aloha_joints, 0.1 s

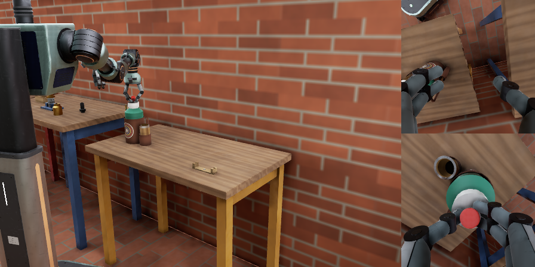R joints 60 -13 43 -6 -103 -101, 669 -110 238, 1 0 -100, -35 94 0, 10, tips 0 -13 144, 12 15 145, -12 14 144. L joints 67 -13 43 -5 -110 -121, 675 104 310, 2 -1 -100, 66 75 0, 70, tips 0 44 145, 12 -43 146, -12 -43 146. Torso joints 766. Base. Camera -1116 -999 623, 92 27 -28, 27 -96 -1
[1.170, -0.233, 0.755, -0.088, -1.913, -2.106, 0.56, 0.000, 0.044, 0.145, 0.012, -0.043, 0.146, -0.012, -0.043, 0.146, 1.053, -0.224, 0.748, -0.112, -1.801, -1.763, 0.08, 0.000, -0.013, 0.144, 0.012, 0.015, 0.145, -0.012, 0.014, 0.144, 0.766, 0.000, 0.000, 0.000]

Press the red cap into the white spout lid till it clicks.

[1.181, -0.233, 0.732, -0.085, -1.902, -2.104, 0.56, 0.000, 0.044, 0.145, 0.012, -0.042, 0.146, -0.012, -0.043, 0.146, 1.050, -0.220, 0.722, -0.111, -1.777, -1.763, 0.00, 0.000, 0.006, 0.135, 0.012, 0.000, 0.140, -0.012, 0.000, 0.140, 0.766, 0.000, 0.000, 0.000]
